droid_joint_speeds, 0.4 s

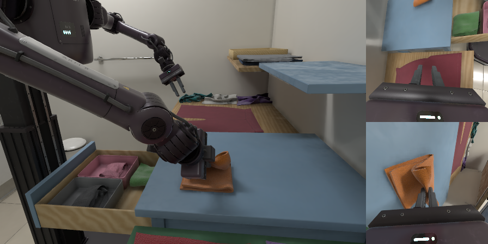R joints 65 53 -102 80 -18 26 -50, 553 -156 207, 26 74 -62, 0 64 77, 7. L joints 90 102 -115 122 -34 4 9, 412 324 299, 45 -42 -79, -87 0 -50, 24. Torso joints 794. Base. Camera 574 -691 510, -14 93 -33, 99 14 -4

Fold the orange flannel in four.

[-0.18, -0.07, 0.03, -0.26, 0.18, 0.27, -0.04, 0.96, 0.00, 0.00, 0.00, 0.00, 0.00, 0.00, 0.00, 0.78, 0.000, 0.000, 0.000, 0.000]
